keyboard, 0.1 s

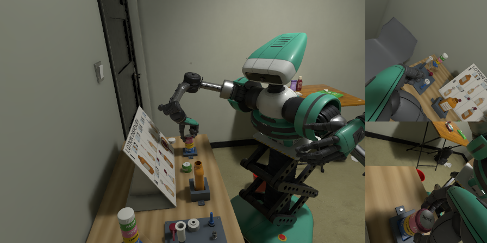R -5 529 981, 0 100 0, 72 0 69, 44, tips 15 18 124, 24 77 125, 6 76 125, -10 40 66, -21 39 59. L 323 318 546, -74 35 58, 54 -21 81, 96, tips 15 12 123, 21 -106 124, 4 -106 125, -13 -107 122, -28 -104 102. Base. Camera 623, -3 41 91, 100 6 0

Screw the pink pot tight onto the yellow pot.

R> f1 s1 q1 x8 index 0 -1 0 middle 0 -2 0
